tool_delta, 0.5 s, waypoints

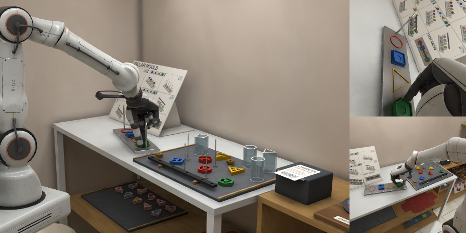R -121 512 1729, 16 99 -4, 17 1 99, 23, tips 21 35 177, 21 97 178, 9 63 93, -14 60 83, -31 58 75. Base. Camera 1350, 0 24 97, 100 0 0

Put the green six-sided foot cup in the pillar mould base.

R498500490500500500507t500494500i500505500m500500502r500500501l500499501 B500500500
